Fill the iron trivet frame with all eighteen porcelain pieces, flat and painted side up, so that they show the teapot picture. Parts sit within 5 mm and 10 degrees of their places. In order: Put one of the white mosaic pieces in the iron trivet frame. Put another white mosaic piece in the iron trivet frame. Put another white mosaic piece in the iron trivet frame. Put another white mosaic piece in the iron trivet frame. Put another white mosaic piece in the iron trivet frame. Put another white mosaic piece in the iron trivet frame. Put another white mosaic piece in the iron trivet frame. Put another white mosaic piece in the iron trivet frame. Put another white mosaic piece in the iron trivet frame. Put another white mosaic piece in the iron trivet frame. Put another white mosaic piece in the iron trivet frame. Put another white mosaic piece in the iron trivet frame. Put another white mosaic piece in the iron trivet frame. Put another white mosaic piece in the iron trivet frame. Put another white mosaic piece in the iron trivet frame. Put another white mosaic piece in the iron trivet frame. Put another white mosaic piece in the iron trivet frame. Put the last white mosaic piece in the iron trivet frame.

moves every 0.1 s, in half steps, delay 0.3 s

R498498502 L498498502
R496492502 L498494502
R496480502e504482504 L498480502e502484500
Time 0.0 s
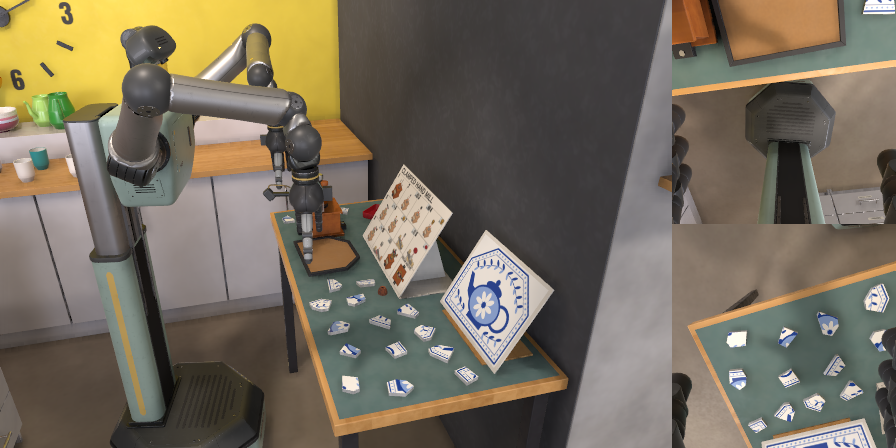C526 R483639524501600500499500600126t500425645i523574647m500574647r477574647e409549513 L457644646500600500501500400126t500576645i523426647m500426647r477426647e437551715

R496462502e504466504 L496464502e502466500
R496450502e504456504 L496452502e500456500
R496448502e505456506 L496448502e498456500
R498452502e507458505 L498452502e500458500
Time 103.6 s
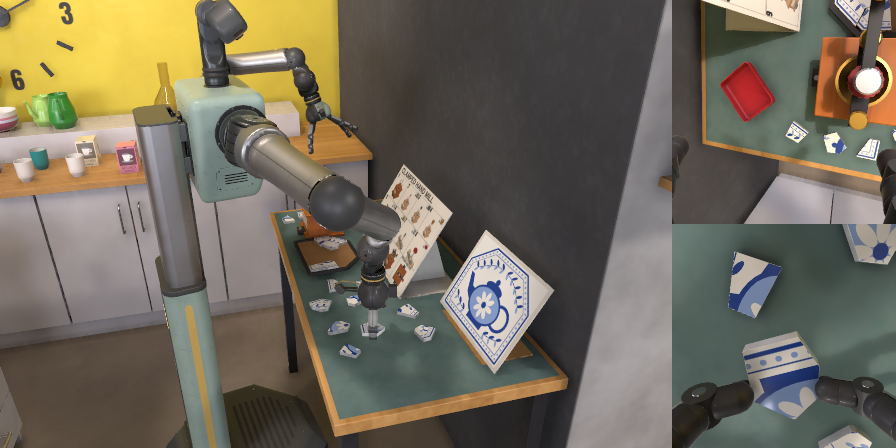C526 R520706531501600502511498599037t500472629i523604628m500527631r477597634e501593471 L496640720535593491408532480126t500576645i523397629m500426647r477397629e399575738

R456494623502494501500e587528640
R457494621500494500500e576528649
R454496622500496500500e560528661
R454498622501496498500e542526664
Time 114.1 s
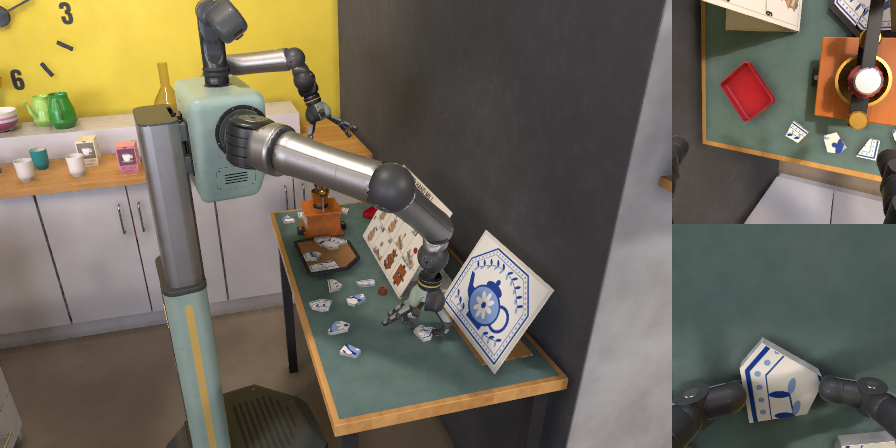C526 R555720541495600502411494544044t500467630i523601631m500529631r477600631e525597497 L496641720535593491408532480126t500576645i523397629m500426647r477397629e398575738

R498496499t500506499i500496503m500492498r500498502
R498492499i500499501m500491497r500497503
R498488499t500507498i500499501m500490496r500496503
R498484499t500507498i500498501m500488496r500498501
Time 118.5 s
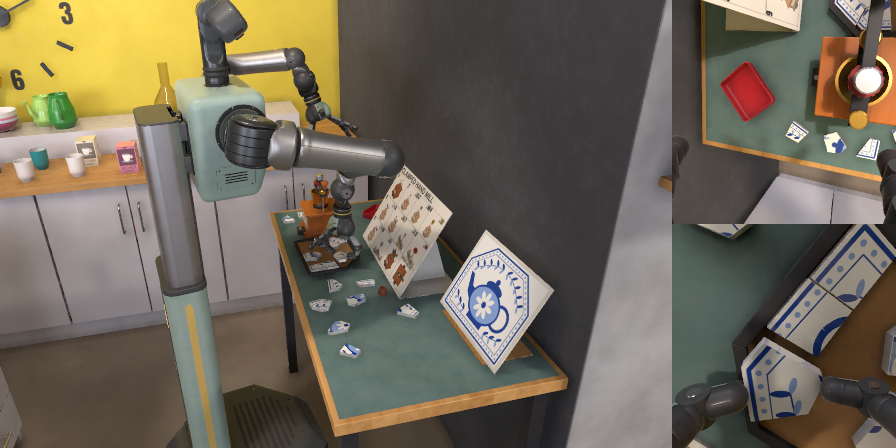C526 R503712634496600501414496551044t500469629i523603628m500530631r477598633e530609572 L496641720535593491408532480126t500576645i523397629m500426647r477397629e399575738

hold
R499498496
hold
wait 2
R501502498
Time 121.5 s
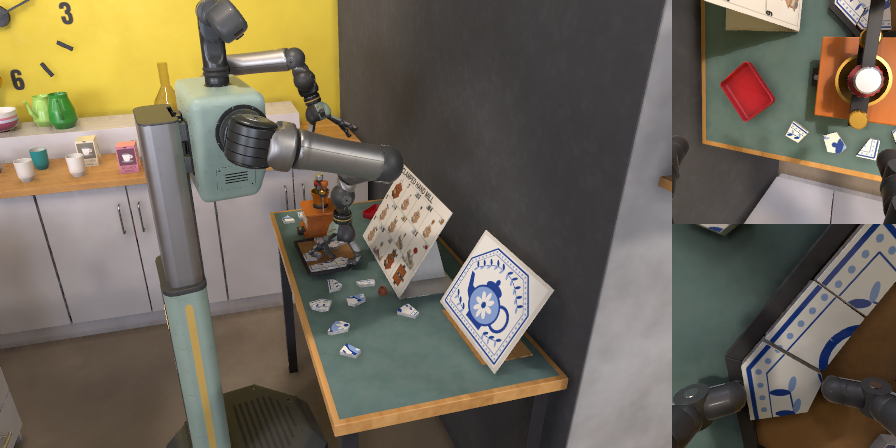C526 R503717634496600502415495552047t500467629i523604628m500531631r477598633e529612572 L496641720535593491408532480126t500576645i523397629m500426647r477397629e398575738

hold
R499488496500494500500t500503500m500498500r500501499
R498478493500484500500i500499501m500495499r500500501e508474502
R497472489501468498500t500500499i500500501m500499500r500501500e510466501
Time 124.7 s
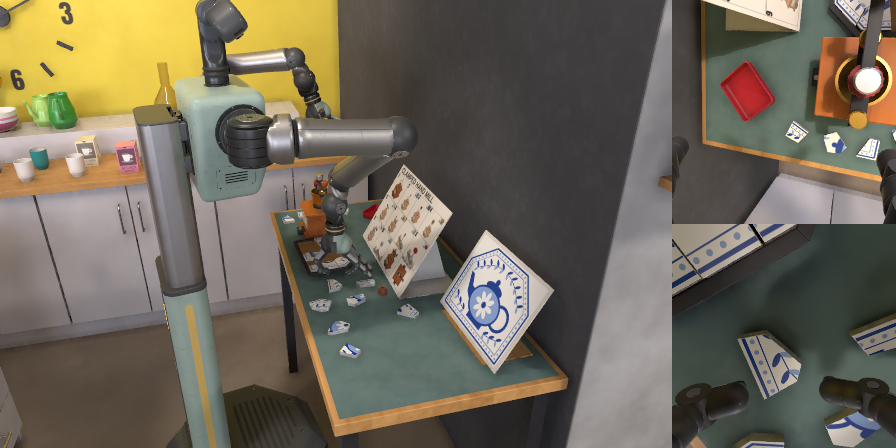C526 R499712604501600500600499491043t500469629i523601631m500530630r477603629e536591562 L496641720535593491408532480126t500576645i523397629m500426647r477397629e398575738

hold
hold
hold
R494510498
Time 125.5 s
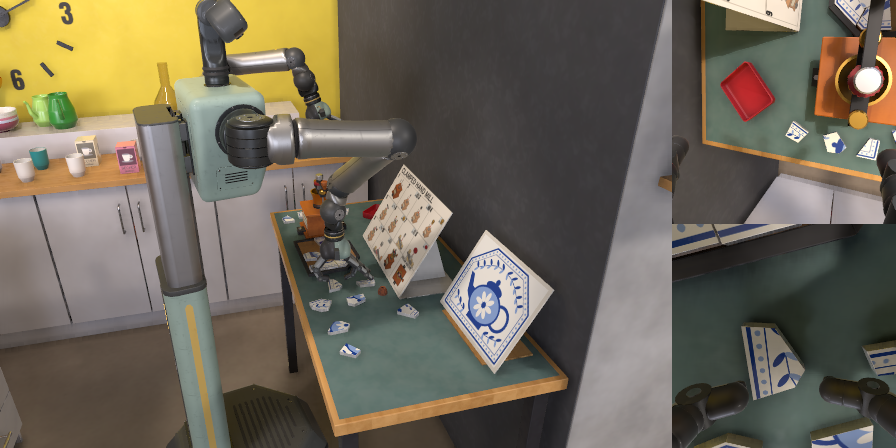C526 R498716602502600499600498509043t500469629i523601631m500530630r477603629e536593564 L496641720535593491408532480126t500576645i523397629m500426647r477397629e398575738

hold
R499498498
hold
Rt500503500i500502498m500499500
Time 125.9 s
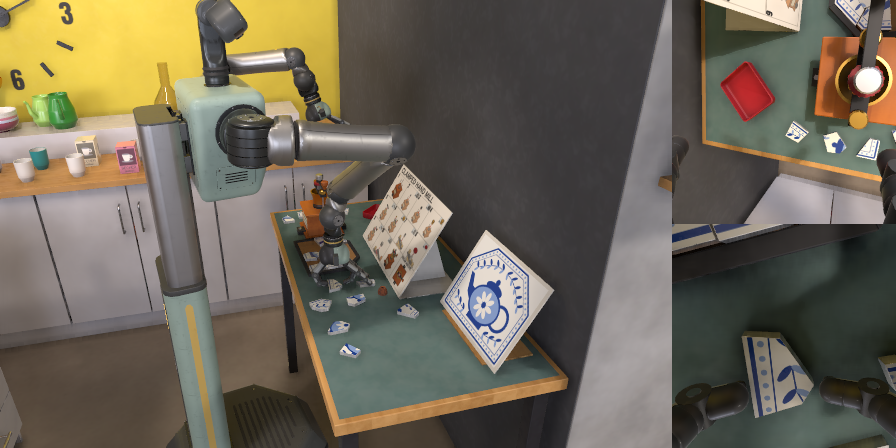C526 R498720602502600500600498509043t500469629i523601631m500530630r477603629e535597564 L496641720535593491408532480126t500576645i523397629m500426647r477397629e398575738

R499502498t500506500m500495500
Rt500509500m500492500
R499502498t500507500
Rt500503499i500501499m500494498r500498502
Rt500509495i500499501m500484492r500494505
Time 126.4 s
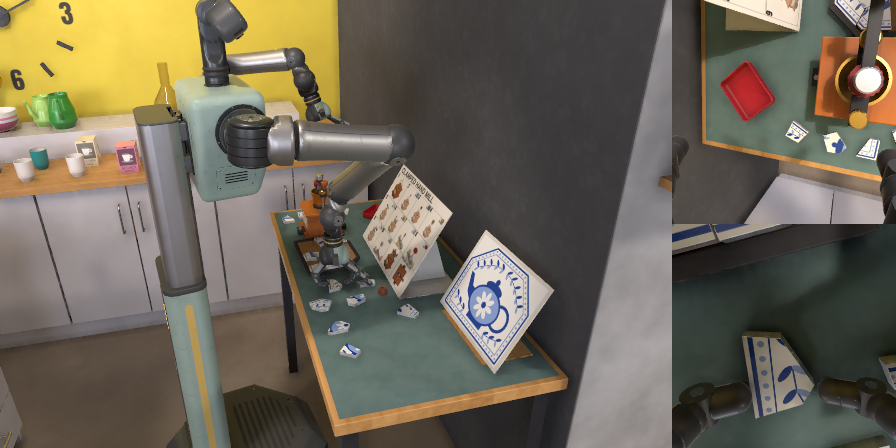C526 R498720602502600500600498509040t500471629i523600631m500528630r477603629e535597564 L496641720535593491408532480126t500576645i523397629m500426647r477397629e398575738

Rt500514492i500496503m500475486
Rt500516491i500494505m500474485r500494505
Rt500517491i500493505m500473485r500494505
R499496498i500493505r500494505
R499494498i500494504r500493505
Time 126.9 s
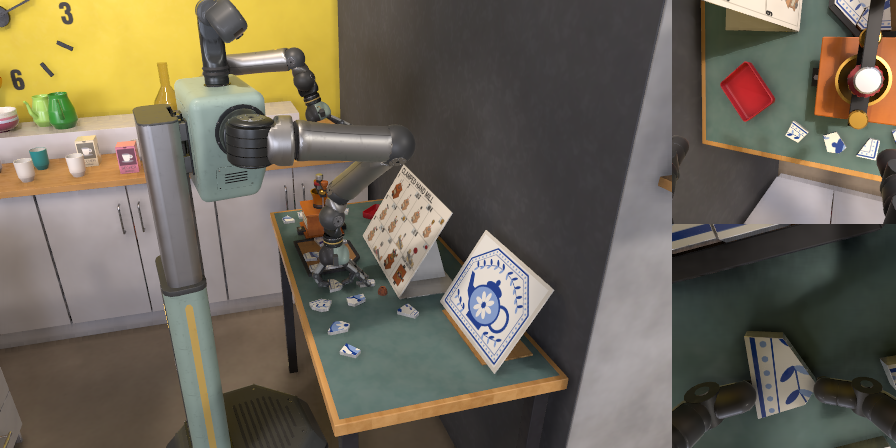C526 R497720602502600500600498509035t500473629i523599633m500526631r477599632e535597564 L496641720535593491408532480126t500576645i523397629m500426647r477397629e398575738

R501488498i500494504
R501484498
R499488498i500496502r500498501
R497494497r500497502
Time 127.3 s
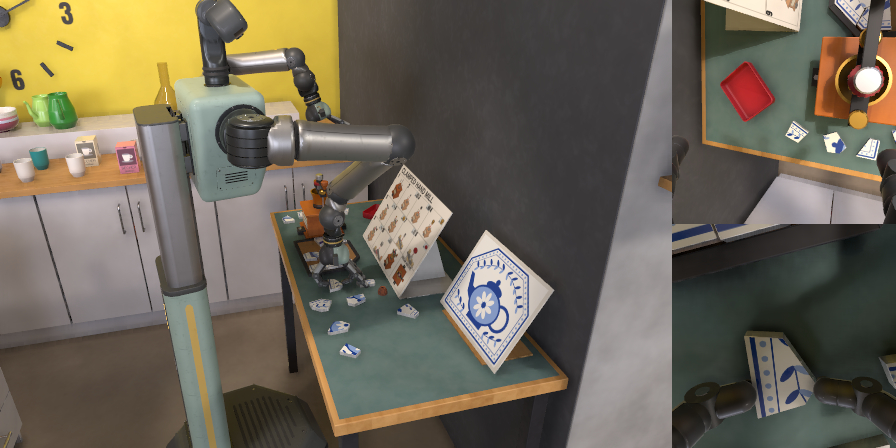C526 R497720602502600500600498509035t500474630i523590639m500526630r477592638e535597564 L496641720535593491408532480126t500576645i523397629m500426647r477397629e398575738

Ri500498501
Ri500496502r500497502
Ri500507495r500506496
Ri500514491r500509494
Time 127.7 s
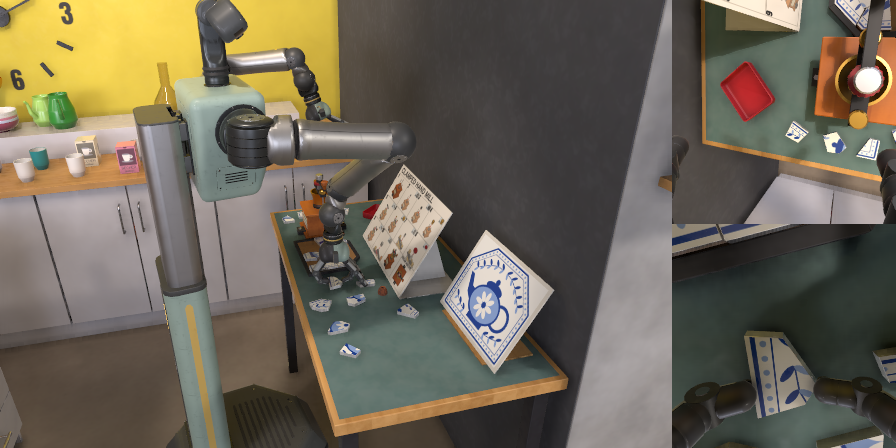C526 R497717602502600500600498509035t500474630i523585642m500526630r477588641e536595564 L496641720535593491408532480126t500576645i523397629m500426647r477397629e398575738

Ri500515490
Ri500513490r500507495
Rr500505496
Ri500505495r500505495
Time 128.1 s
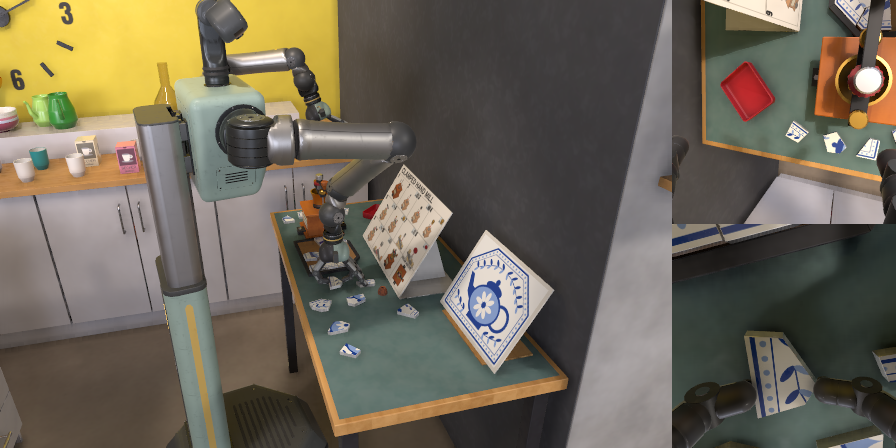C526 R497717602502600500600498509035t500474630i523590639m500526630r477591639e536595564 L496641720535593491408532480126t500576645i523397629m500426647r477397629e398575738

Ri500505495r500505495
Ri500505495r500505495
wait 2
R500490500500502500500
R499478502500508500500
R502466513500524500500
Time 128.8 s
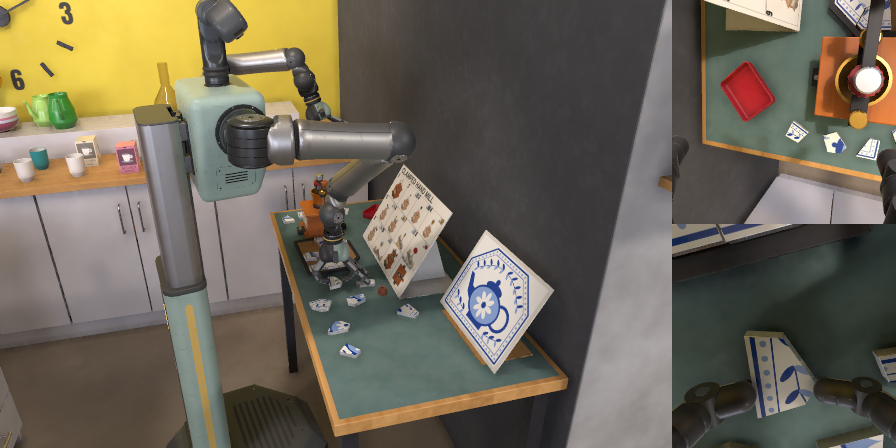C526 R497717602502600500600498509035t500474630i523600631m500526630r477597634e536595564 L496641720535593491408532480126t500576645i523397629m500426647r477397629e398575738

R503458526500540500500
R504458537502556501500
R506462545502568499500
R509466548501572498500
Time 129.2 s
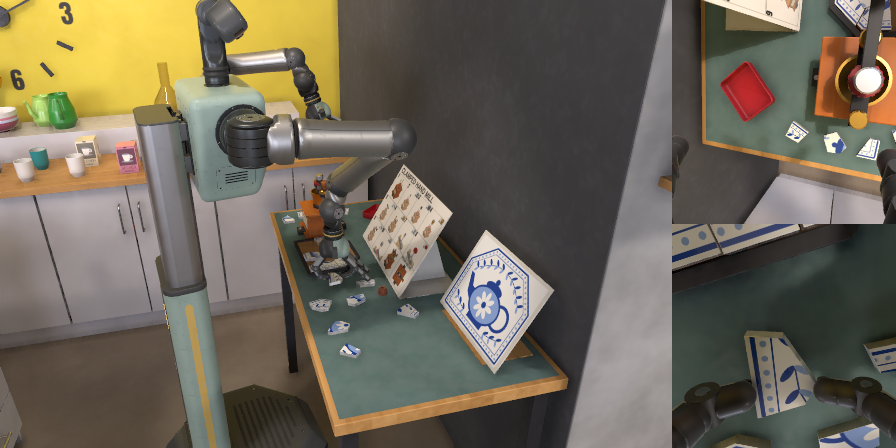C526 R498713604502600500600498501035t500474630i523601631m500526630r477597634e536593564 L496641720535593491408532480126t500576645i523397629m500426647r477397629e398575738

R507470548500574500500
R507472548502574501500
R507474548502574501500
R506476550502576501500e490504528
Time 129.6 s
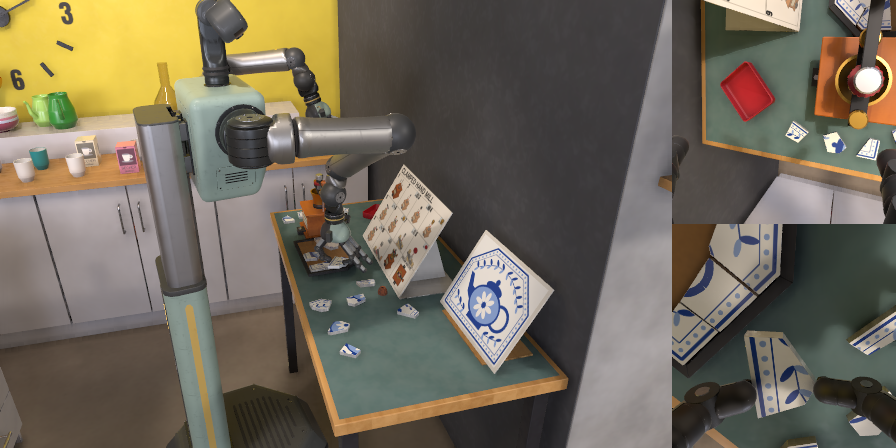C526 R499705614502600500589499454035t500473630i523601631m500526630r477597634e535590567 L496641720535593491408532480126t500576645i523397629m500426647r477397629e398575738

R507480548502574499500e490504528
R507482548502574499500
R507486548502574501500
R506488550500574500500
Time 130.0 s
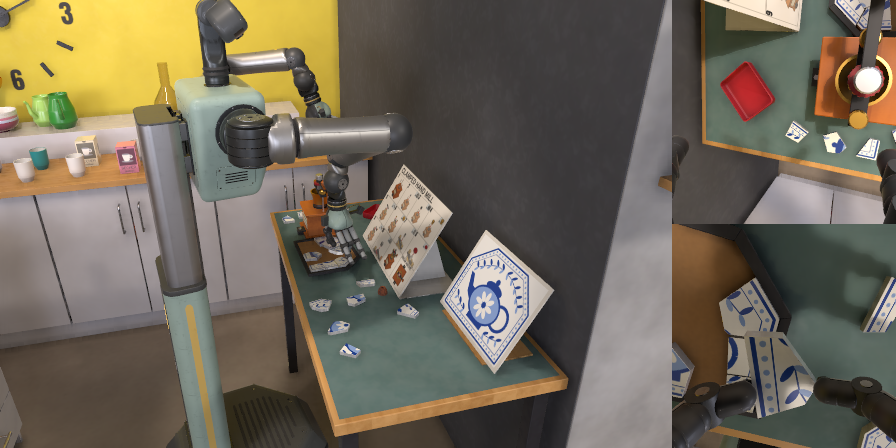C526 R501699625501600500550500413035t500473630i523601631m500526630r477597634e534591571 L496641720535593491408532480126t500576645i523397629m500426647r477397629e398575738

R506490550500574500500
R506494550502574499500e483498539
R508496546502574499500e483490539
R507498548502574501500
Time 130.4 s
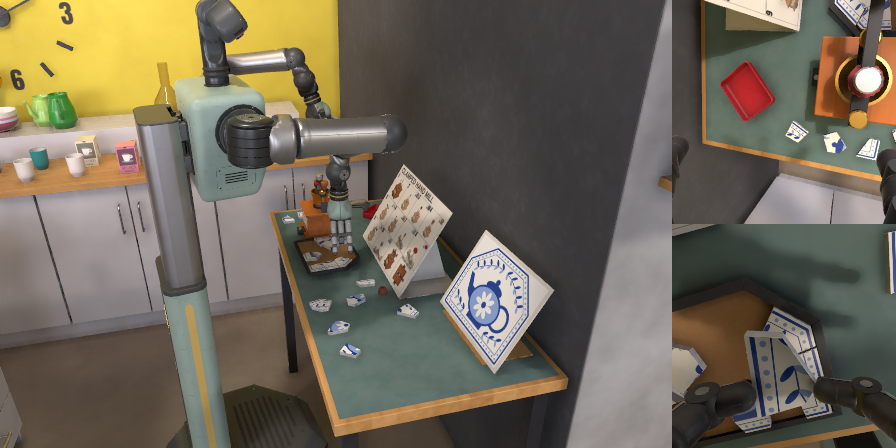C526 R503696636501600500497500400035t500473630i523601631m500526630r477597634e531594577 L496641720535593491408532480126t500576645i523397629m500426647r477397629e398575738

R507500548502574501500
R507502548500576500500e474510540
R508504546500572500500e473500542
R507506542502564499500
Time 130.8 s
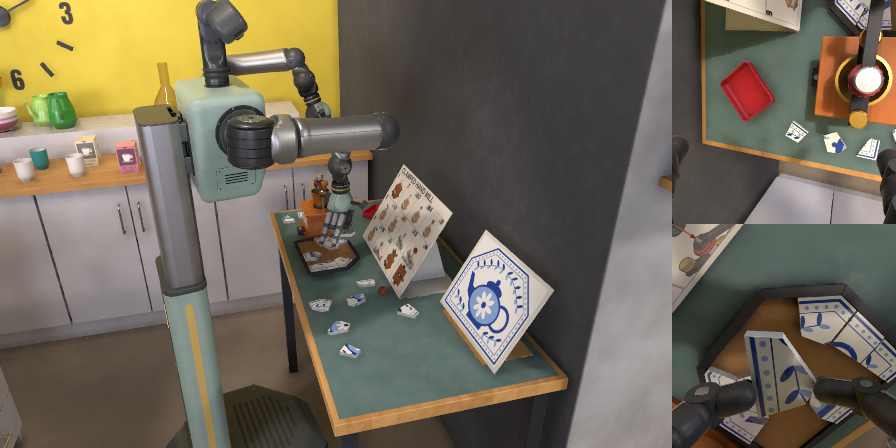C526 R505696647501600501444501417035t500473630i523601631m500526630r477597634e528594584 L496641720535593491408532480126t500576645i523397629m500426647r477397629e398575738

R505508533502554499500
R502510521502536501500
R501510511500520500500
R499506504500510500500
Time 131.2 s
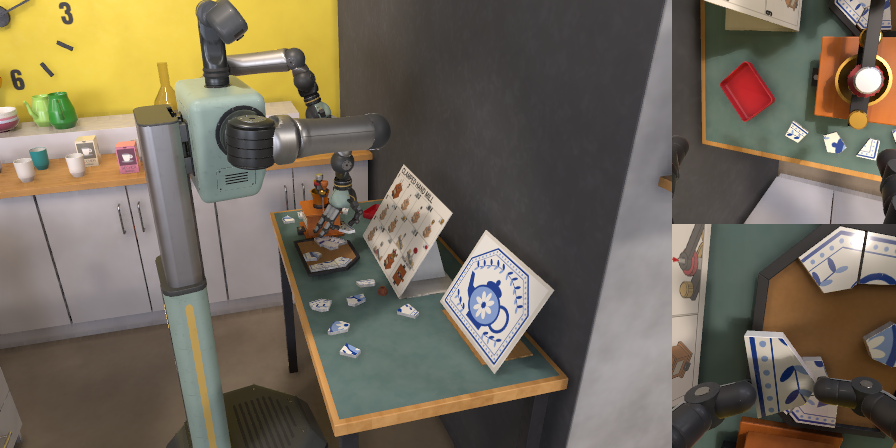C526 R507697657501600500409501458035t500473630i523601631m500526630r477597634e523597592 L496641720535593491408532480126t500576645i523397629m500426647r477397629e399576738

hold
R499498498
hold
R499500498
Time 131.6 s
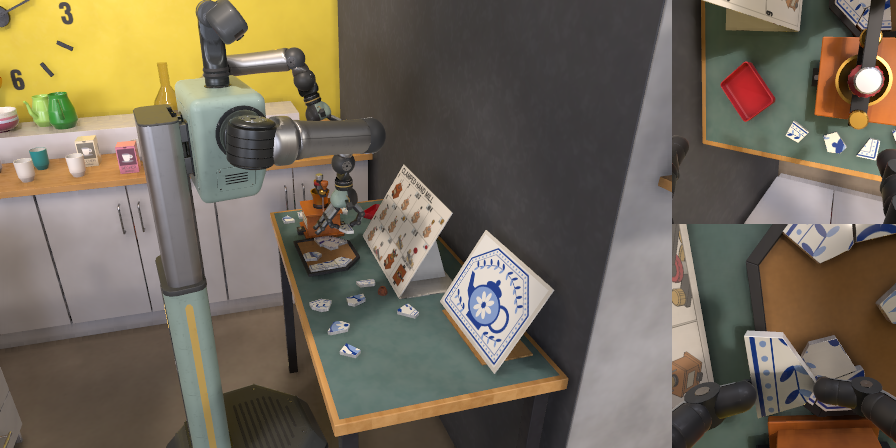C526 R507699661500600500403500476035t500473630i523601631m500526630r477597634e520600595 L496641720535593491408532480126t500576645i523397629m500426647r477397629e399576738

R499508498
R499522498
R499540498501500502500
R496552499
R496546499
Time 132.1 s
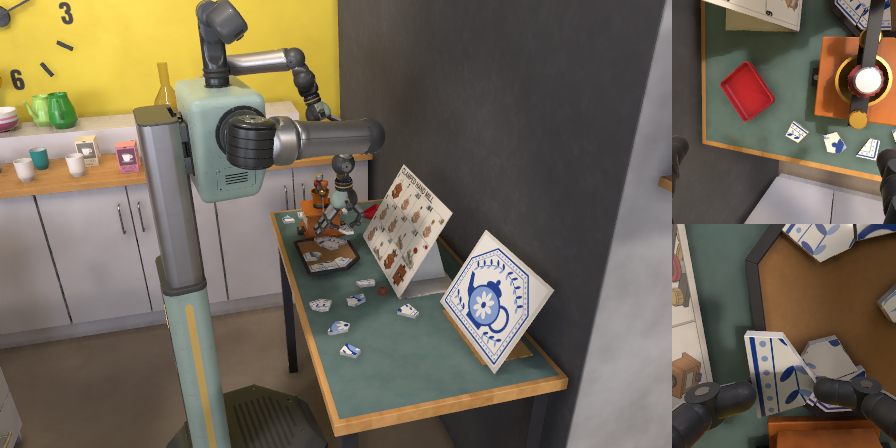C526 R507700661500600501403500476035t500473630i523601631m500526630r477597634e520600595 L496641720535593491408532480126t500576645i523397629m500426647r477397629e399576738

R497532497500500500500
R499520496
R499512498
hold
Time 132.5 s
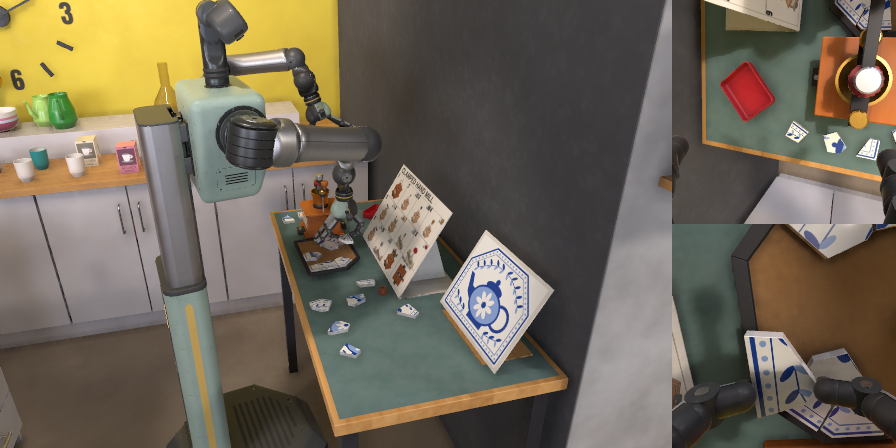C526 R507710661499600501403499476035t500473630i523601631m500526630r477597634e518606596 L496641720535593491408532480126t500576645i523397629m500426647r477397629e399576738

R499500498
hold
hold
hold
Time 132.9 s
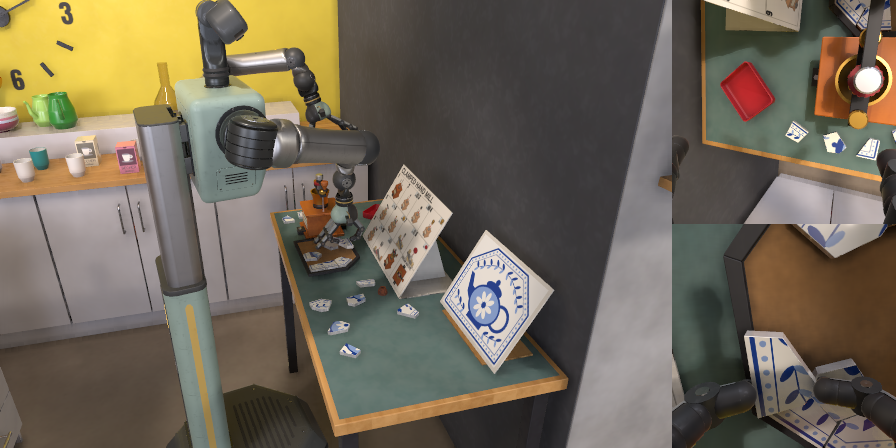C526 R507714661499600501403499476035t500473630i523601631m500526630r477597634e517608596 L496641720535593491408532480126t500576645i523397629m500426647r477397629e399576738

R499498496
hold
R499498496
hold
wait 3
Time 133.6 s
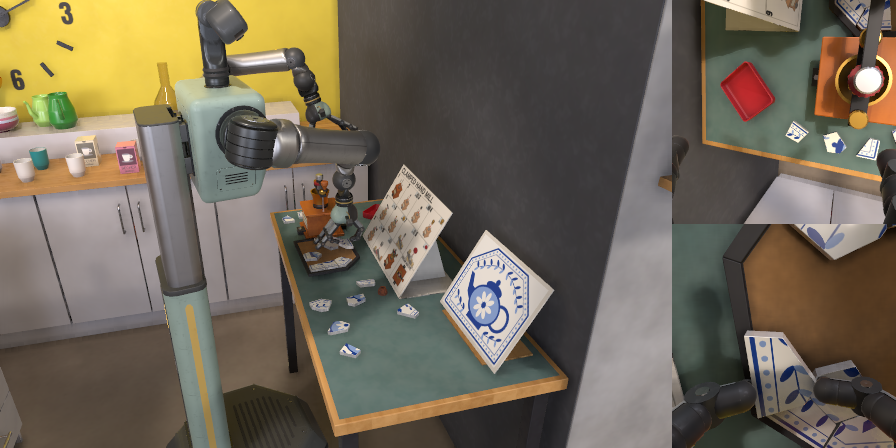C526 R507714661499600501403499476035t500473630i523601631m500526630r477597634e517608596 L496641720535593491408532480126t500576645i523397629m500426647r477397629e399576738

R499502498
R497506497
R495504496
R491502495
R493502496
R497504497
R501504498
